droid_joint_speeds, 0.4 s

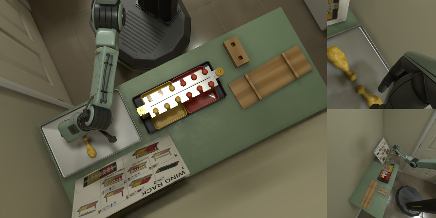R joints -30 39 61 -39 -91 44, 702 210 909, -17 -30 -94, 91 -42 -3, 14, tips 20 33 149, 21 80 150, 8 52 89, -13 48 80. Torso joints 695. Base. Camera 564 535 2028, -9 -8 -99, -56 83 -1

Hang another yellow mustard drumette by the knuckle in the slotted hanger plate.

[-0.01, 0.08, -0.24, 0.00, 0.11, 0.10, 0.88, 0.000, 0.000, 0.000, 0.000, 0.000, 0.000, 0.000, 0.000, 0.000, 0.000, 0.000, 0.000, 0.000, 0.000, 0.000, 0.000]
